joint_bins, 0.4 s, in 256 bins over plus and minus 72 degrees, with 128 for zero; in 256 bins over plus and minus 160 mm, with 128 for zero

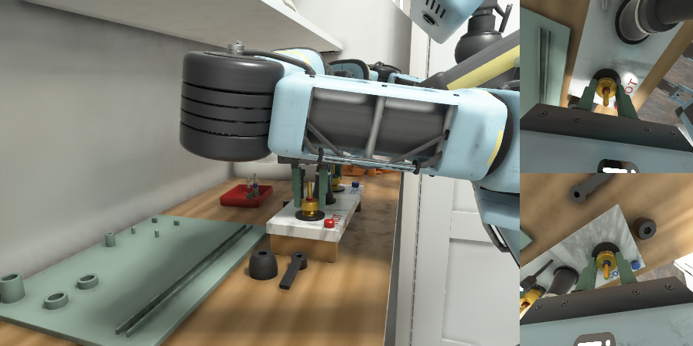R joints 138 33 -95 121 105 -86 101, 401 -104 93, 0 0 -100, -24 -97 0, 34. L joints 130 33 -86 123 -79 93 -166, 388 100 93, 1 0 -100, -97 -22 -1, 34. Torso joints 357. Base. Camera 179 714 287, 44 -87 -21, -89 -44 -3

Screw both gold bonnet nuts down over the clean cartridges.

126 128 130 128 127 126 108 114 129 128 128 128 129 127 148 113 128 128 128 128
